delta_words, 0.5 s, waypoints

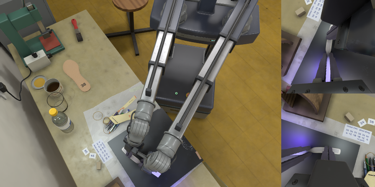R -61 1054 207, -21 95 -24, -74 0 67, 2. L -3 1055 168, -28 95 13, 42 0 91, 9. Camera 1077, -1 90 44, 100 1 0

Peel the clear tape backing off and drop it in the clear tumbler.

R left 11 up 10 away 10 tipnear 5 tipleft 5 open 3 L right 0 tipaway 0 open 1
